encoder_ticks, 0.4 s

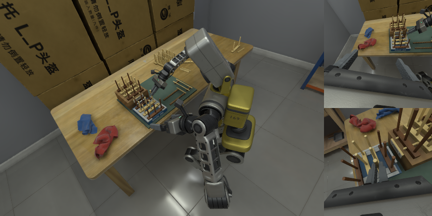R joints 99 38 -95 112 -103 42 26, 484 10 136, 43 62 -66, 83 -56 0, 7. L joints 113 117 -31 136 -53 91 0, 205 335 347, 85 -16 -50, -37 -86 -36, 110. Torso joints 240. Base. Camera -46 695 912, 38 -56 -74, -89 -43 -13
3174,2482,971,3321,877,2530,2349,7,3337,3378,1694,3600,1446,3080,2044,110,240,0,0,2048

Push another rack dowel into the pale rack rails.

3170,2482,970,3320,871,2524,2348,0,3337,3377,1694,3600,1446,3080,2044,110,240,0,0,2048
